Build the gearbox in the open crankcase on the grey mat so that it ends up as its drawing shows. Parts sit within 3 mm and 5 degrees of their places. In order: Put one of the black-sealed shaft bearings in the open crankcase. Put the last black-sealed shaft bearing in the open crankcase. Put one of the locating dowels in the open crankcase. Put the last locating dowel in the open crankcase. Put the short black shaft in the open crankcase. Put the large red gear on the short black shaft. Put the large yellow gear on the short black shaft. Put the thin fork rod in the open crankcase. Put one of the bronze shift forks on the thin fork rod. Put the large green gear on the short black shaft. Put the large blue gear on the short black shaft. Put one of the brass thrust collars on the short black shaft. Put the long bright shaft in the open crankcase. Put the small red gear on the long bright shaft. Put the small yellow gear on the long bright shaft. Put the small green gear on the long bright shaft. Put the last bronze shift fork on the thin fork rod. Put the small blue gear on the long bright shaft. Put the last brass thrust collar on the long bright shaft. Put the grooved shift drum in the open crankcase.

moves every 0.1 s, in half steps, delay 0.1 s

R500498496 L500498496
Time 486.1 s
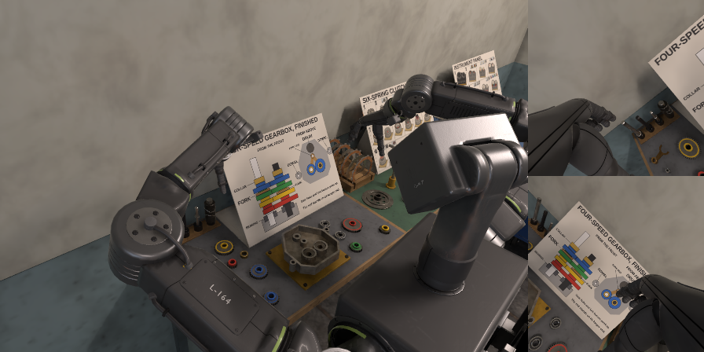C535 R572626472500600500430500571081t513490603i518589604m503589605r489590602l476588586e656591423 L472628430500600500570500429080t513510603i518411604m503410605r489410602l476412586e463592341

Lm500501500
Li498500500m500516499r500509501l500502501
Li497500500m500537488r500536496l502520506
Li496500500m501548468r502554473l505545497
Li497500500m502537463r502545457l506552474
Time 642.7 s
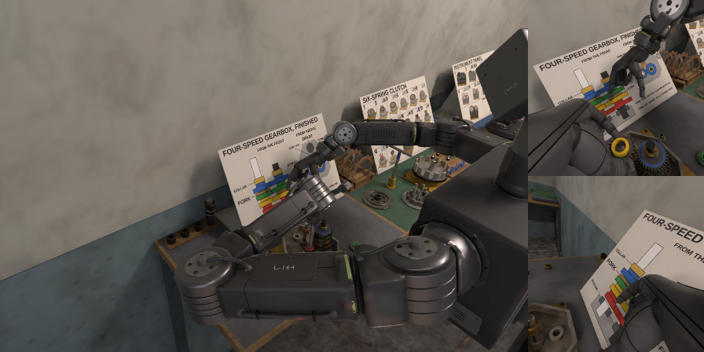C535 R533665474493591459402500518048t513498605i513581605m506536562r491534555l482533550e633620479 L536656435537591521549500413016t512481604i513442606m506463554r492464548l482465544e484619346

hold
L502502498
L502506500
L502512502
L502518500e502502504
L502528498
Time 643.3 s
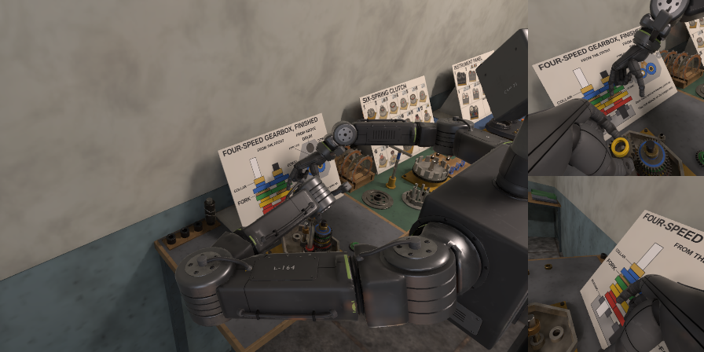C535 R533665474493591459402500518048t513498605i513581605m506536562r491534555l482533550e633620479 L536657435537591521549500413016t512481604i513442606m506463554r492464548l482465544e484620346

L502538498
L500558498
L500576498
L500588496
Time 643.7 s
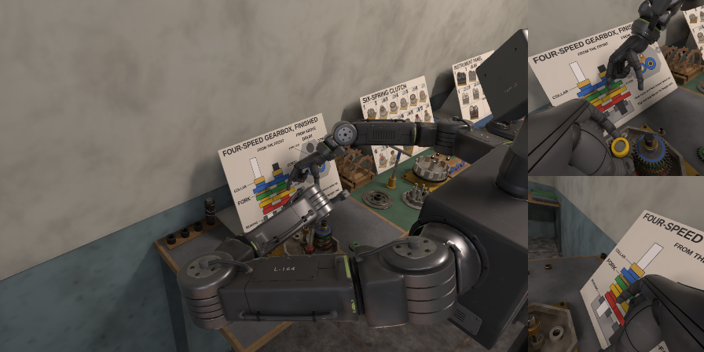C535 R533665474493591459402500518048t513498605i513581605m506536562r491534555l482533550e633620479 L537663435537591521549500413016t512481604i513442606m506463554r492464548l482465544e485622346

L502588496t502492498i501508498
L502572496t502490498i501509498m500499499
L502552498t502489498i502511497r500500499e510522501
L500526498t501488497i502512496l500500499
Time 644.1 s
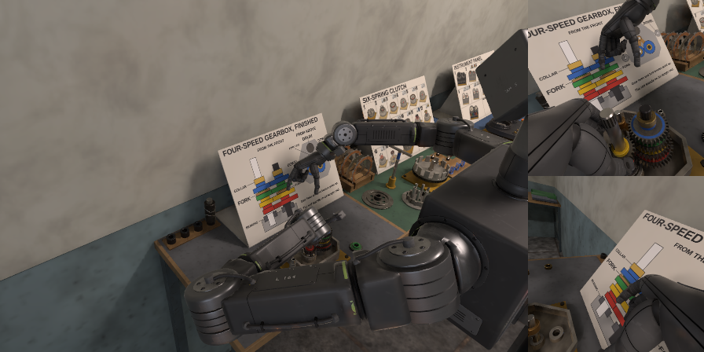C535 R533665474493591459402500518048t513498605i513581605m506536562r491534555l482533550e633620479 L537678435537591520549500413016t513481604i512442605m506463554r492464548l482465544e487631344

Lt501489498i502511497m500500499
Lt500494499i500506499
Lm500501500l501500500
Lm500500501r500500501l501500501
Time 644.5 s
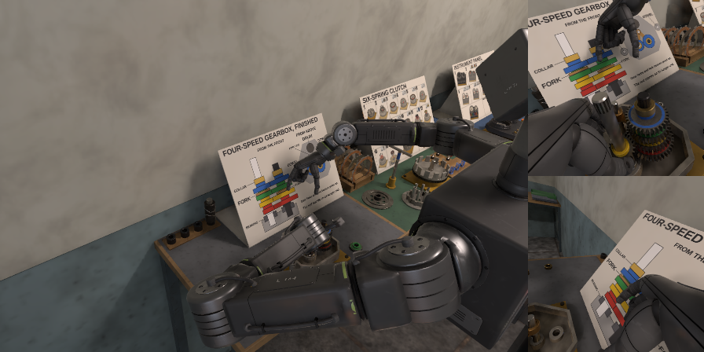C535 R533665474493591459402500518048t513498605i513581605m506536562r491534555l482533550e633620479 L537682435537591521549500413016t513481604i513442605m506462553r492464547l481465543e488632344

hold
L502500498
L502498498t500497499i501503499
Lt500499500i501500500m500500499r500500499l500500499
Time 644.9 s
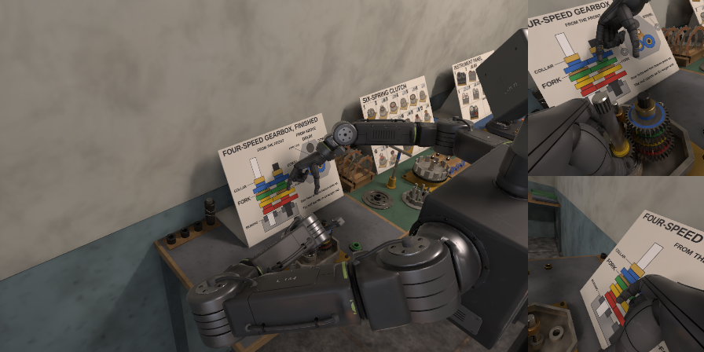C535 R533665474493591459402500518048t513498605i513581605m506536562r491534555l482533550e633620479 L537682435537591521549500413016t513481604i512442605m506462554r492464548l482465544e488632344

L500496500t500501500i500499500
L500496500t500502500i499498500
L502482498t500502500i499498500
L502458498500502502500t500503500i500497500
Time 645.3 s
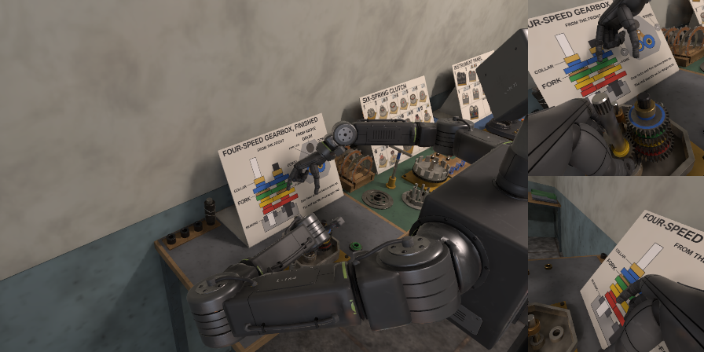C535 R533665474493591459402500518048t513498605i513581605m506536562r491534555l482533550e633620479 L536682435537591521549500413019t513483604i512440605m506462553r492464547l482465543e488631345

L502426498500504502500t500506500i500493500m500501504r500500502l500502502
L502398498498506504500t500505500i501494500m500500505r500501503l500502504
L510378503498508504500t500503500m500500505r500503504l500501503e480430524
L521374508497510506500m500500505r500501505l500500502e484426539
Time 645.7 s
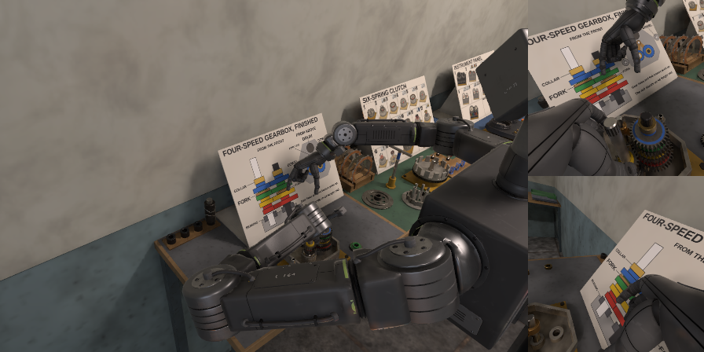C535 R533665474493591459402500518048t513498605i513581605m506536562r491534555l482533550e633620479 L536671435536591520548500412026t513488604i512434606m506463556r492465549l482467544e486626345

L546388520497514506500m500501504l500500501e496438564
L577418535495516508500m500501504l500500501e515460598
L602458548495518508500r500500502l500500501e533478622
L613498555495518508500l500500501e546484629
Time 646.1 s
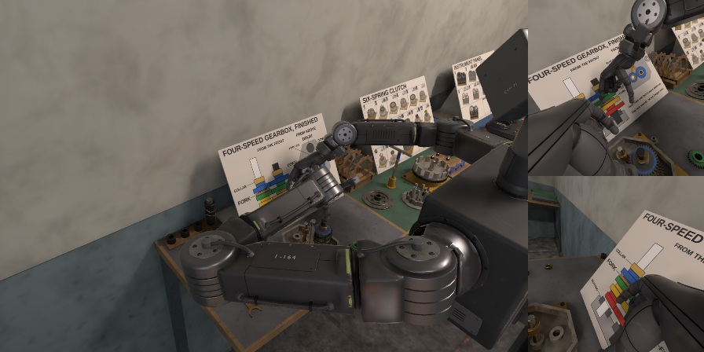C535 R533665474493591459402500518048t513498605i513581605m506536562r491534555l482533550e633620479 L543652438534593516541500409028t513489604i513433605m506464561r492466554l482467547e485616355

L608538550497518510500l500500501e550494613
L589574540499518510500r500500501l501501503e552520587
L568602528499516510500e547546559
L548620519499516508500e541560536
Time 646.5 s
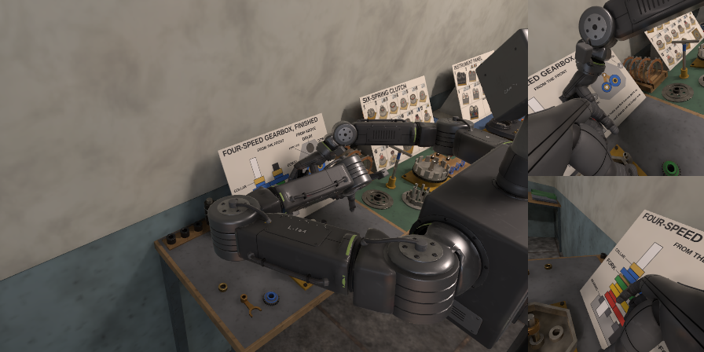C535 R533665475493591458402500518048t513498605i513581605m506536562r491534555l482533550e633620479 L559654447531595510533500405027t513489604i513433605m506464562r492466555l481467548e493615376

L539626516499516508500e538574520
L533626513499516508500
L529614511499512506500
L523592508500510504500
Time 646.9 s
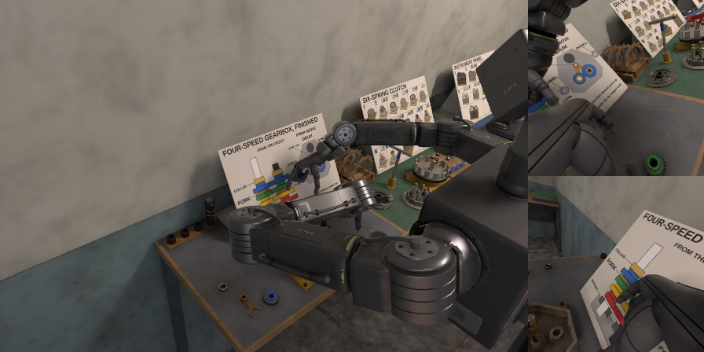C535 R533665474493591459402500518048t513498605i513581605m506536562r491534555l482533550e633620479 L569677451526596505522500402027t513489604i513433605m506464563r492466556l482468550e501626382

L516562503502506504500
L508532499502504502500
hold
hold
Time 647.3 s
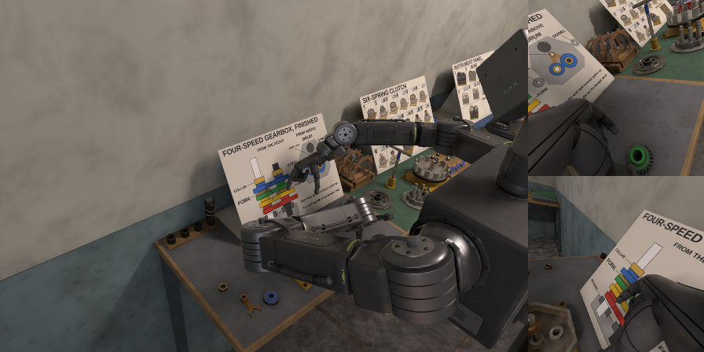C535 R533665474493591459402500518048t513498605i513581605m506536562r491534555l482533550e633620479 L572690453524597504517500402027t513489604i513433605m506464563r492466556l482468550e506633383

L498500498
hold
L500508498
L506524497
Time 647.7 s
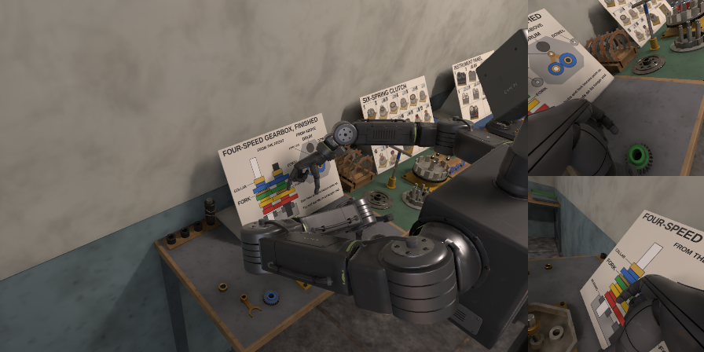C535 R533665474493591459402500518048t513498605i513581605m506536562r491534555l482533550e633620479 L572690453524597504517500401027t513489604i513433605m506464563r492466556l482468550e506634382

L510538497
L512546497e518522502
L510542499
L508534499
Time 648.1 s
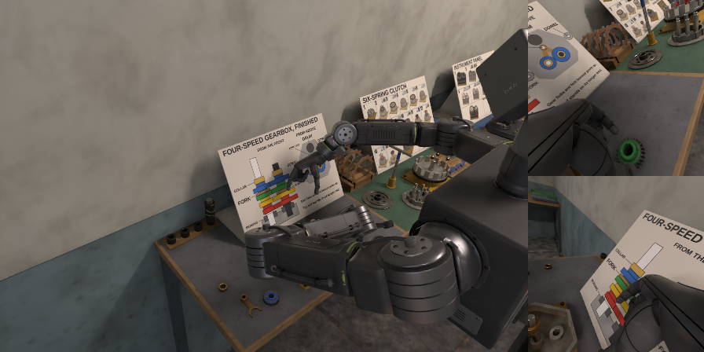C535 R533665474493591459402500518048t513498605i513581605m506536562r491534555l482533550e633620479 L574697453524597504517500401027t513489604i513433605m506464563r492466556l482468550e508637382

L504522498
hold
hold
hold
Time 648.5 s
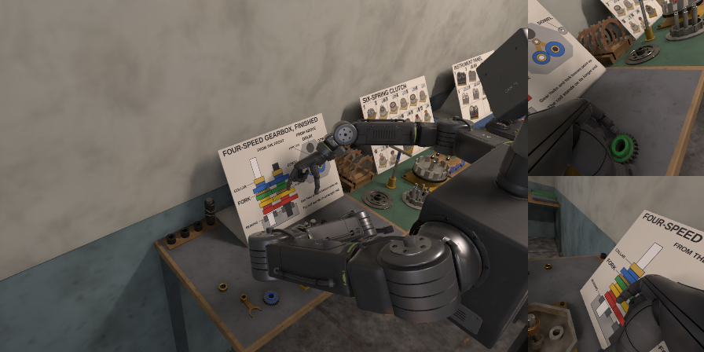C535 R533665474493591459402500518048t513498605i513581605m506536562r491534555l482533550e633620479 L574700453524597504517500401027t513489604i513433605m506464563r492466556l482468550e510639382

L500500498500502500500t500495500i500505500
L500498498
L500498498500502500500i500505500
Lt500496500i500505500
Lt500496500i500506500
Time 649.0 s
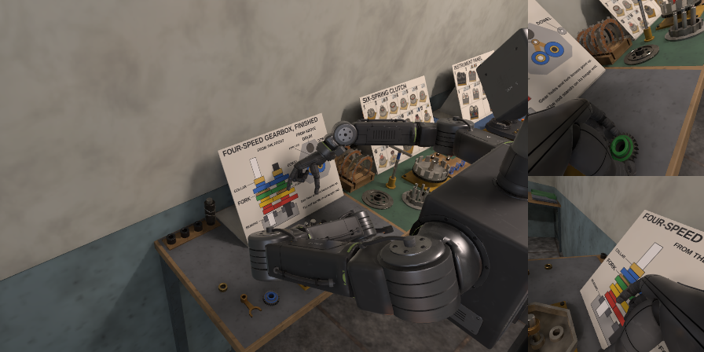C535 R533665474493591459402500518048t513498605i513581605m506536562r491534555l482533550e633620479 L574700453524597504516500401022t513485604i513437606m506464563r492466556l482468550e509639383

Lt500501500i500503500
Lt500495499i500506498m500500499r500500499l500499499
Lt500489498i501511497m500500498r500500497l500500498
Lt501484496i502514496m500500497
Lt501484497l501500498
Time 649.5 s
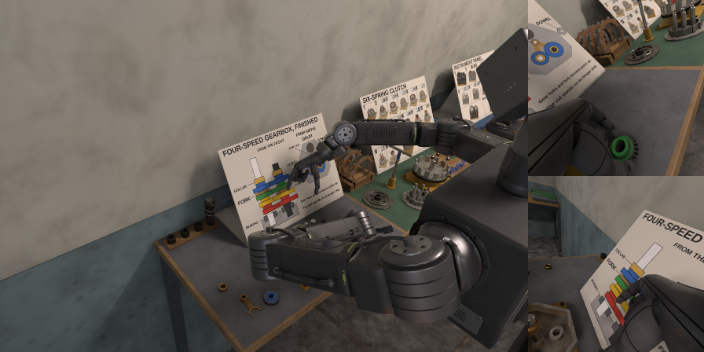C535 R533665474493591459402500518048t513498605i513581605m506536562r491534555l482533550e633620479 L574700453524597504516500401019t513484604i512440605m506464562r492466555l482467549e509639383

Li502514497m500500497r500500498l501499498
Lm500500497r500500498
Lr500500498l500500498
L500494496m500500497r500500498l500500498
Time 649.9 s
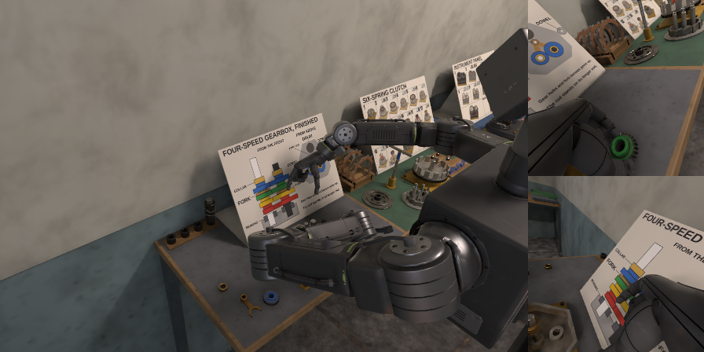C535 R533665474493591459402500518048t513498605i513581605m506536562r491534555l482533550e633620479 L574700453524597504516500401018t513483604i513440605m506464558r492466552l483467547e509639382

L495474493
L485446491m500500497r500500498l500500498
L469416483e457448490
L452396475e444432481
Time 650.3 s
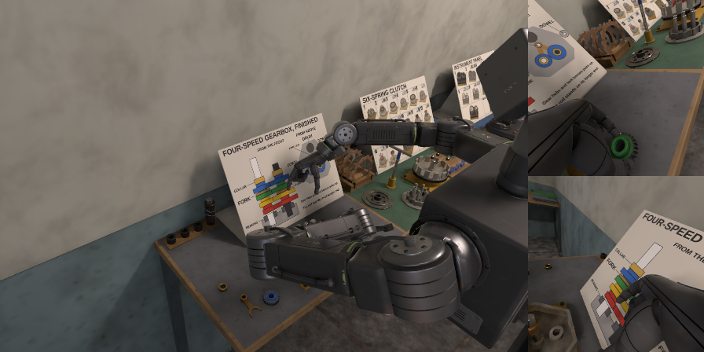C535 R533665475492591458402500518048t513498605i513581605m506536562r491534555l482533550e633620479 L573697452524597504516500401018t513483604i513440605m506464555r492466550l482467545e508637382

L443386471m500499499r499499498l500499499e436422472
L439382468e439416466
L439382468
L439382468
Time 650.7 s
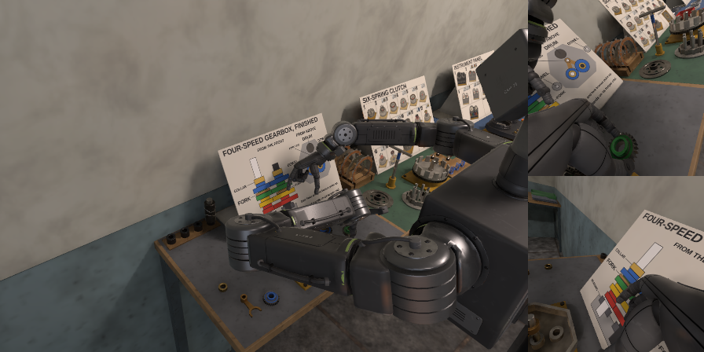C535 R533665474493591458402500518048t513498605i513581605m506536562r491534555l482533550e633620479 L565678448524597504516500401018t513483604i513440605m506463553r492465548l482466543e498625378

L435384466
L429392463500498500500
L416422458
L406458453e461462402
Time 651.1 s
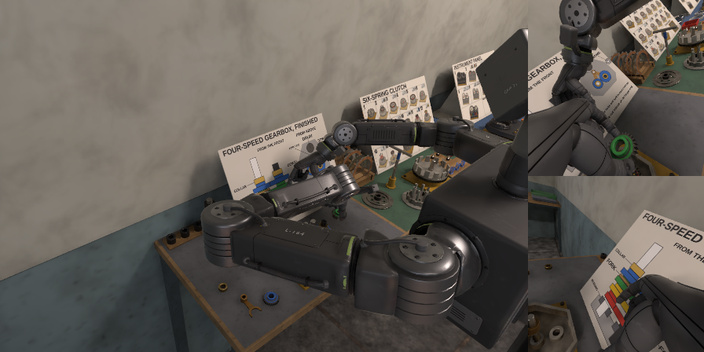C535 R533665474492591458402500518048t513498605i513581605m506536562r491534555l482533550e633620479 L553658443524597505516501401019t513483604i513440605m506463553r491465547l482466543e489612368

L416494458e470478411
L435514468
L464516481
hold
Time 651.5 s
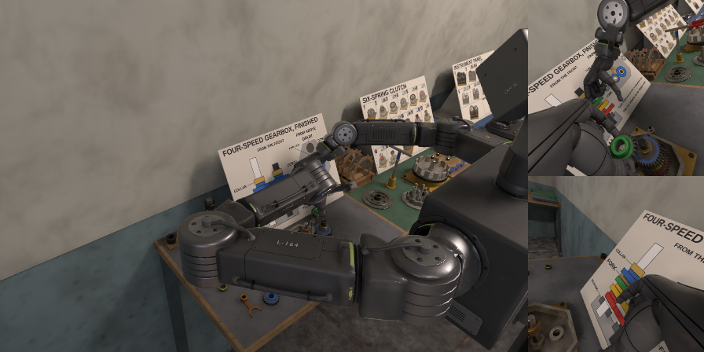C535 R533665474493591459402500518048t513498605i513581605m506536562r491534555l482533550e633620479 L540654437524597505517501401019t513483604i513440605m506463553r491465547l482466543e483607353

hold
hold
hold
L500502498
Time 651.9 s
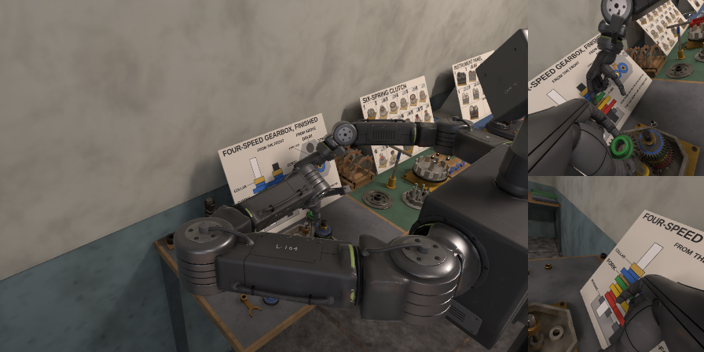C535 R533665474493591459402500518048t513498605i513581605m506536562r491534555l482533550e633620479 L537656435524597504517500401019t513483604i513440605m506463553r491465547l482466543e483607351

L500506500
L500512500
L502518500
L502524498
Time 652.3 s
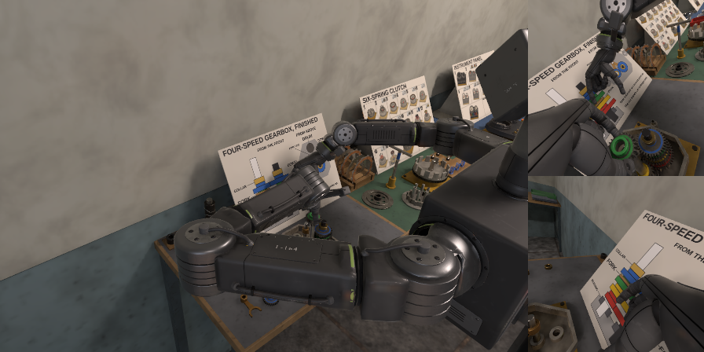C535 R533665474493591459402500518048t513498605i513581605m506536562r491534555l482533550e633620479 L536657435524597504517500401019t513483604i513440605m506463553r491465547l482466543e483608351

L500534498
L500550496
L500564498
L502574498
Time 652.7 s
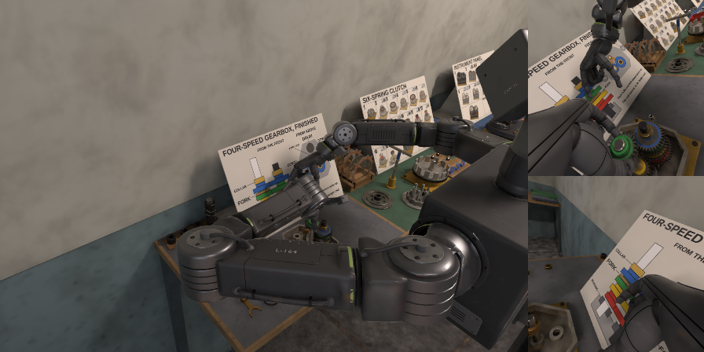C535 R533665474493591459402500518048t513498605i513581605m506536562r491534555l482533550e633620479 L536664435524597504517500401019t513483604i513440605m506463553r491465547l482466543e483611351

L502572498
L502560496
L502542496
L502522498
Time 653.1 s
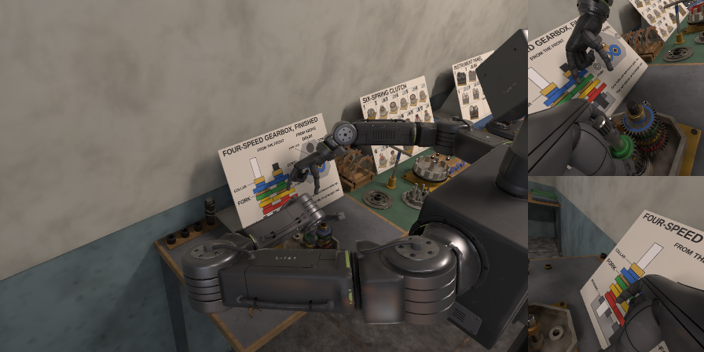C535 R533665474493591459402500518048t513498605i513581605m506536562r491534555l482533550e633620479 L537676435524597504517500401019t513483604i513440605m506463553r491465547l482466543e485619351

L500508498
Le500494504
hold
hold
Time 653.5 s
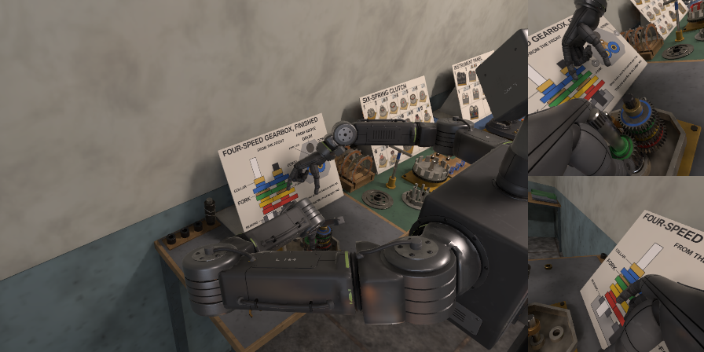C535 R533665474493591459402500518048t513498605i513581605m506536562r491534555l482533550e633620479 L536678435524597504517500401019t513483604i513440605m506463553r491465547l482466543e485621351

hold
Lt501489498i501511498r500499500l500499500
L502496498t500496499i500504499
Lt500501500i500499500r500501500l500501500
L498496498t500501500i500499500r500501500l500501500
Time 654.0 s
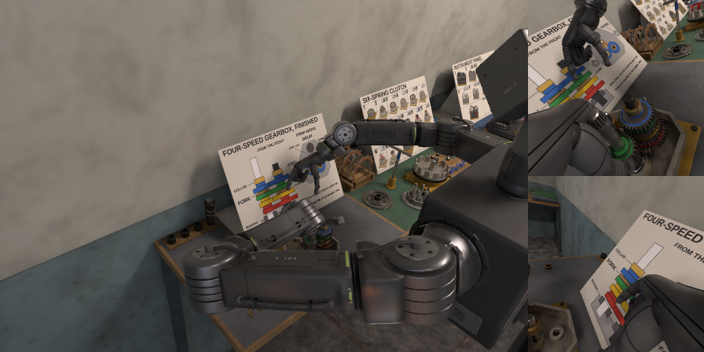C535 R533665474493591459402500518048t513498605i513581605m506536562r491534555l482533550e633620479 L537678435524597504517500401019t513483604i512439605m506463553r491465547l482465543e485620351

L485490487500500502500t500502500i500498500
L466486473499500506500t500502500i500498500
L440492452499500510500t500505500i500494500m500500501r500500501l501500501
L420506434497500514500m500501505r500501502
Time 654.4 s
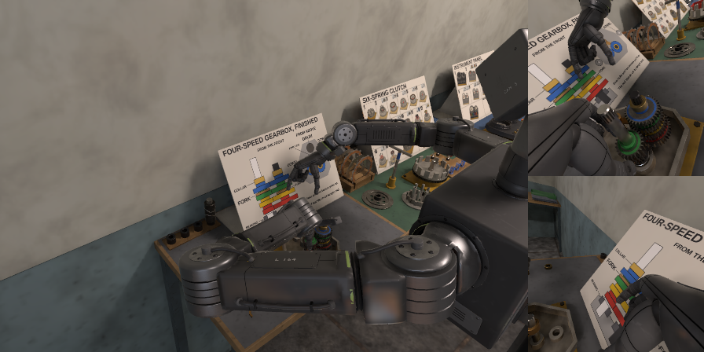C535 R533665474493591458402500518048t513498605i513581605m506536562r491534555l482533550e633620479 L533677433522597504517501401023t513485604i512436605m506463553r491466548l482466543e484618349

L407520425497500516500m500500505r500501505l501501504
L403530423497500516500i500499500m500500505r500500504e496476411
L403534425496500518500m500500505r500500503
L402534427496500518500r500500502
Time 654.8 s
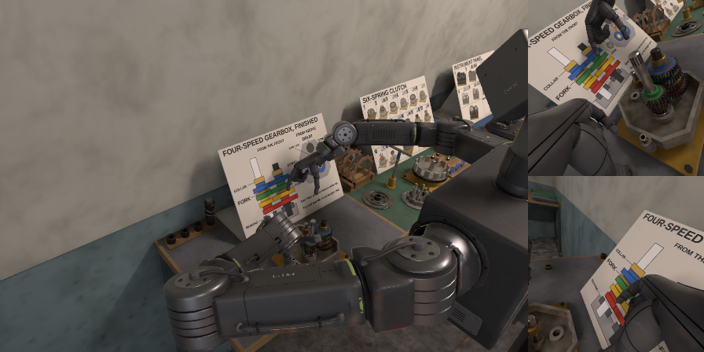C535 R533665474493591459402500518048t513498605i513581605m506536562r491534555l482533550e633620479 L516680420513599503517501401029t513489604i513432605m506463559r492466552l482467547e482615333

L406534427496500518500r500500502l500500501
L410534429497498516500l500500501
L425528439497498514500r500500502l500500501
L444520455497500510500l500500501
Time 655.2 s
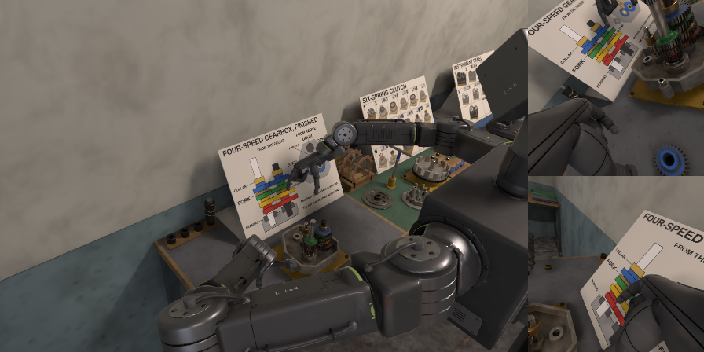C535 R533665474493591459402500518048t513498605i513581605m506536562r491534555l482533550e633620479 L500686408503600501517501401029t513489604i513432605m506464562r492466554l482467548e484612319

L468512475l500500502
hold
hold
L502498498
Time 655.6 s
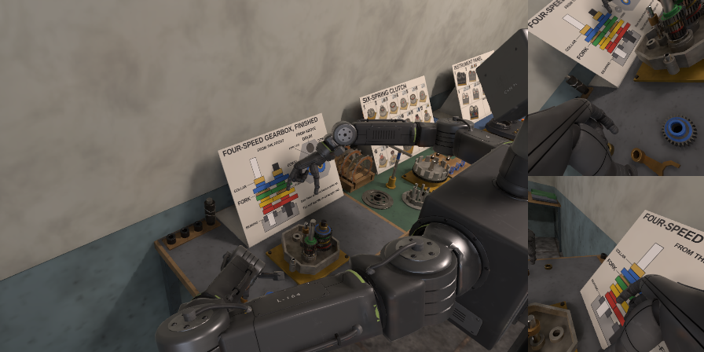C535 R533665474493591459402500518048t513498605i513581605m506536562r491534555l482533550e633620479 L494689403500600500517500401029t513489604i513432605m506464562r492467555l482467550e485611314

hold
L502500498t500497500i500503500
L502516498t500495500i500505500
L502532498i500505500
L502544498t500496500i500505500
L502546500t500496500i500506500
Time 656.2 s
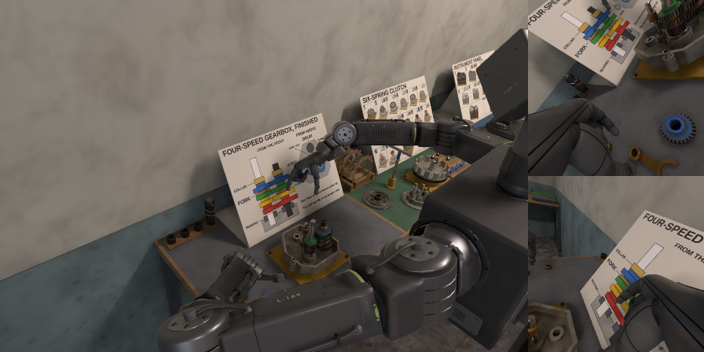C535 R533665474493591459402500518048t513498605i513581605m506536562r491534555l482533550e633620479 L494691403500600500517500401023t513486604i513436605m506464562r492467555l482467550e485612315

L502538500t500496500
L502528500t500496500
L502514500t500497499i500505499
Lt500499500i500500499
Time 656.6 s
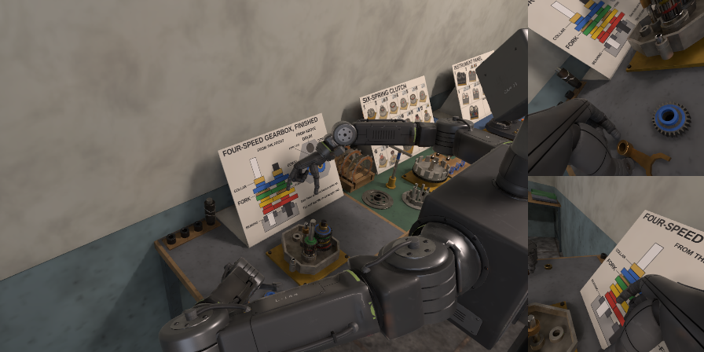C535 R533665474493591459402500518048t513498605i513581605m506536562r491534555l482533550e633620479 L494698403501600500517500401016t513481604i513441606m506464562r492467555l482467550e485616317

Lt500499500i500499500
hold
L502498498
Lt500498500i500502500
L502498498500502502500t500496500i500505500
hold
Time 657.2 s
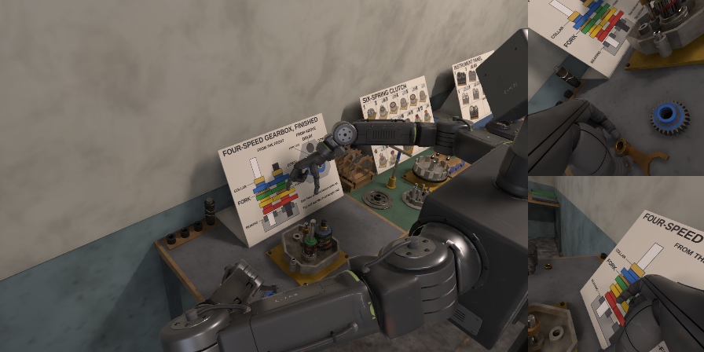C535 R533665474493591459402500518048t513498605i513581605m506536562r491534555l482533550e633620479 L494699403500600500517500401014t513479604i513442605m506464562r492467555l482467550e485616317

Lt500496500i500505500
L502498500500502500500t500497500i501505500
Lt500497500i501505500
Lt500499500i500502500
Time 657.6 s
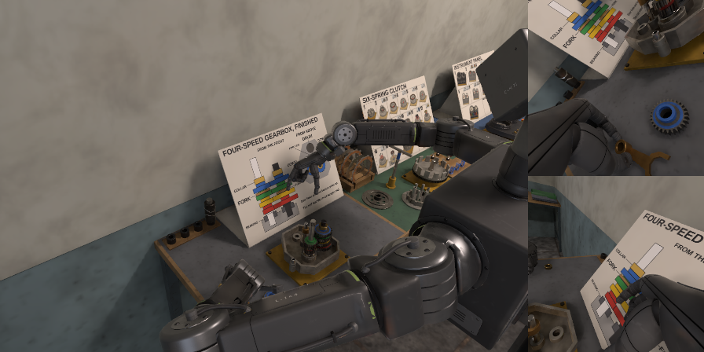C535 R533665474493591459402500518048t513498605i513581605m506536562r491534555l482533550e633620479 L494699403500600500516500401007t513475604i513447606m506464562r492467555l482467550e485616317

L502500498t500495499i500506498m500500499r500499499l500500499
Lt501493498i501507497m500500497r500500497l501500498
Lt500491497i501509497
Li501508498m500500497r500500498l501500498
Lt500491498m500500497r500500498l500500498
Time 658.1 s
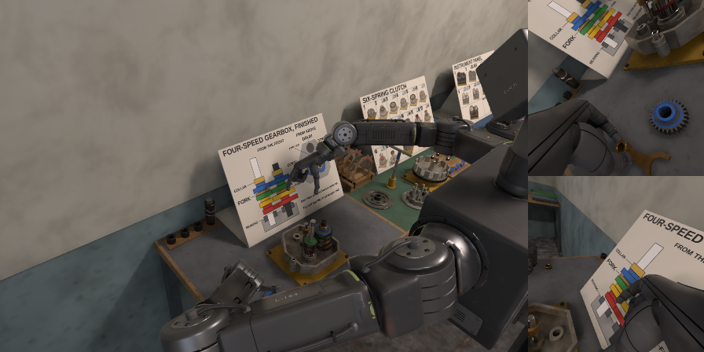C535 R533665474493591459402500518048t513498605i513581605m506536562r491534555l482533550e633620479 L494699403500600500515500401006t513474604i513449605m506463559r492467553l483467548e485616317

Lt500492498r500500498
Lm500500497r500500498l500500498
L502496500
L503478510500502500500e495488512
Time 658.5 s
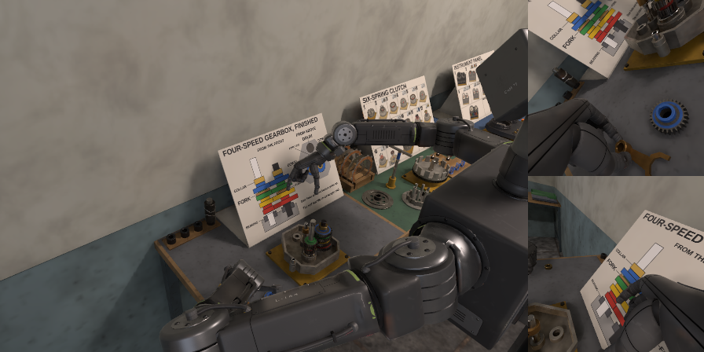C535 R533665474493591459402500518048t513498605i513581605m506536562r491534555l482533550e633620479 L494699403500600500515500401006t513474604i513449606m506463556r492467551l482467546e485616317

L506458527500504500500t501492498m500499498r500499498l500499499e490476521
L509440555500510500500
L514434582500514500500
L517430602500518500500
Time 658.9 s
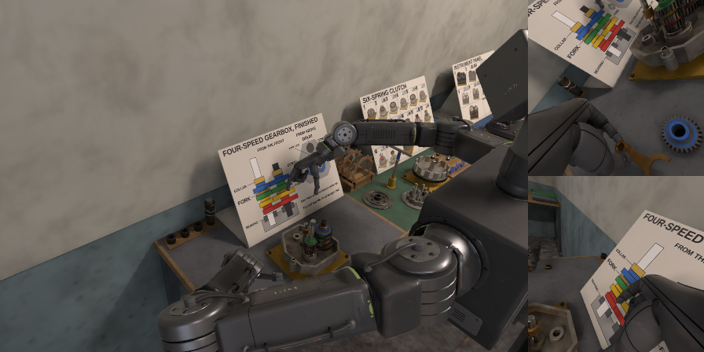C535 R533665474493591459402500518048t513498605i513581605m506536562r491534555l482533550e633620479 L494692409500600500512500401006t513474604i513448606m506462554r492466549l482466545e484613320

L518430608500518500500
L518428610500520500500
L518428608500520500500r500499499l500499499
L518428608500520500500
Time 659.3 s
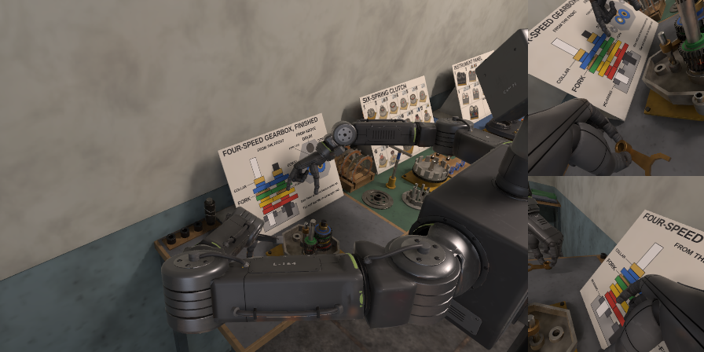C535 R533665474493591459402500518048t513498605i513581605m506536562r491534555l482533550e633620479 L497680428500600499501499400006t513474604i513449606m506462554r492466549l482466545e481608335

L524430607502520500500
L543436600502522500500e515470596
L566446587502524500500e521476592
L595464561502524500500e521482576
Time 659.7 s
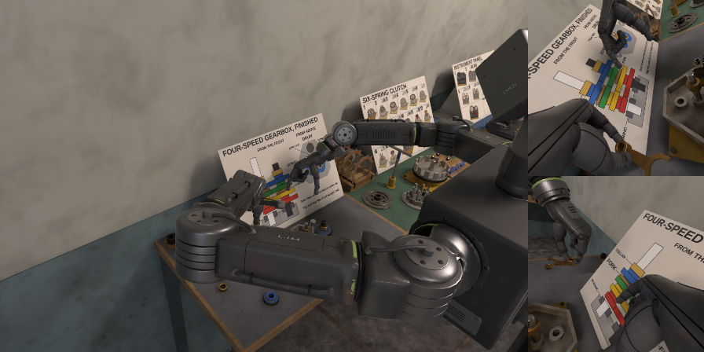C535 R533665474493591459402500518048t513498605i513581605m506536562r491534555l482533550e633620479 L502669447500600499488499401006t513474604i513448606m506462554r492465548l482465544e483602352

L615482533502522500500
L624498508500520500500
L621506495500518500500
L601510489500516500500
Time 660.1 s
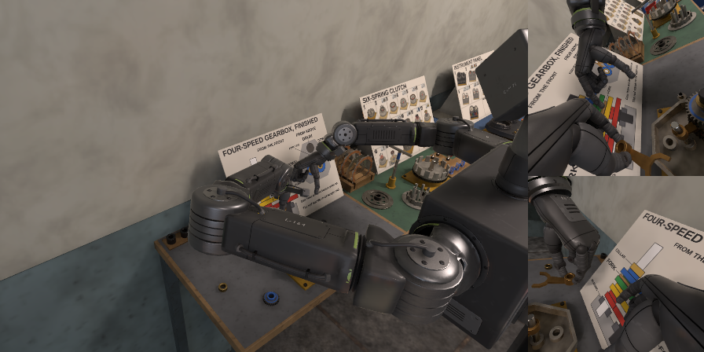C535 R533665474493591459402500518048t513498605i513581605m506536562r491534555l482533550e633620479 L521666453500600500475500403006t513474604i513449606m506462554r492465548l482465544e486600364

L575508491502512500500
L545504492
hold
L506500497
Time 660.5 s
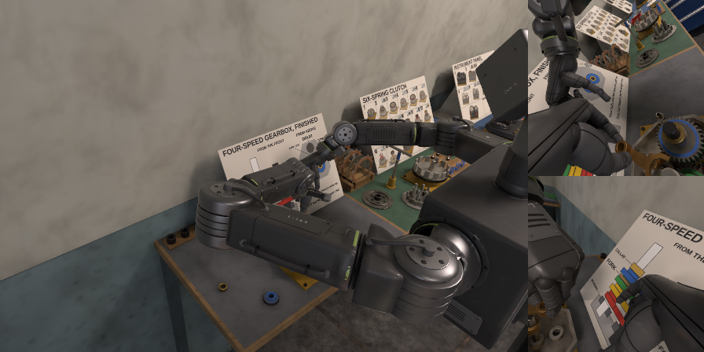C535 R533665474493591459402500518048t513498605i513581605m506536562r491534555l482533550e633620479 L533667452499600500468500405006t513474604i513449606m506462554r492465548l482465544e488602368

hold
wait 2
L503500488498502496500
L504502478497504492500
L505502472497506492500
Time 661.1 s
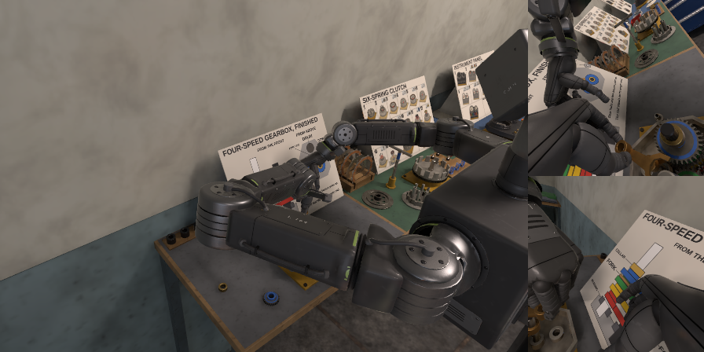C535 R533665474493591459402500518048t513498605i513581605m506536562r491534555l482533550e633620479 L534668452500600500468500405006t513474604i513449606m506462554r492465548l482465544e488602368

L504502474497504492500
L504506482
L503510490
L502512496
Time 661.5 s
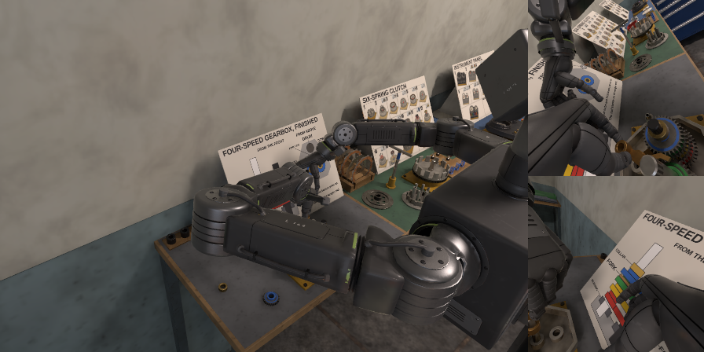C535 R533665474493591459402500518048t513498605i513581605m506536562r491534555l482533550e633620479 L534668448505600498466500406006t513474604i513449606m506462554r492465548l482465544e487602365

L502514498500502500500
L502516498e502504504
L500516498e502504504
L500510498e502502504
